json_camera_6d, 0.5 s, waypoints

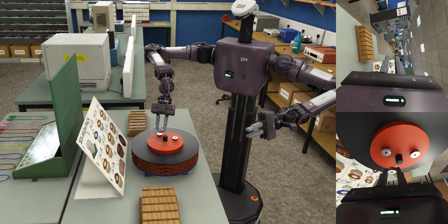R -36 81 1355, -13 98 -14, 98 11 -18, 25. L 317 79 1085, -85 28 -45, -17 -95 -25, 16. Base. Camera 1680, 2 -90 -44
{"right": {"position": [-0.036, 0.081, 1.355], "rotation": [0.162, 0.164, 0.973, 0.978, 0.108, -0.180], "gripper": 0.025}, "left": {"position": [0.317, 0.079, 1.085], "rotation": [0.498, 0.138, -0.856, -0.174, -0.951, -0.254], "gripper": 0.016}, "base": [0.000, 0.000, 0.000]}

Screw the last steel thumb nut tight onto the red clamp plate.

{"right": {"position": [-0.026, 0.095, 1.340], "rotation": [0.144, 0.168, 0.975, 0.982, 0.097, -0.161], "gripper": 0.001}, "left": {"position": [0.317, 0.079, 1.085], "rotation": [0.498, 0.138, -0.856, -0.173, -0.952, -0.254], "gripper": 0.016}, "base": [0.000, 0.000, 0.000]}
